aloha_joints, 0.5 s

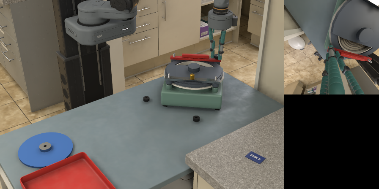R joints -41 3 41 85 -17 63 4, 514 363 149, 0 0 -100, 30 -95 0, 26. Torso joints 805. Base. Camera 1741 -803 993, -72 45 -53, 55 84 -3
[-0.721, 0.058, 0.721, 1.486, -0.303, 1.095, 0.063, 0.20, 0.805, 0.000, 0.000, 0.000]

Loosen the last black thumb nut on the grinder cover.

[-0.574, -0.137, 0.721, 1.479, -0.294, 1.107, -1.098, 0.16, 0.804, 0.000, 0.000, 0.000]
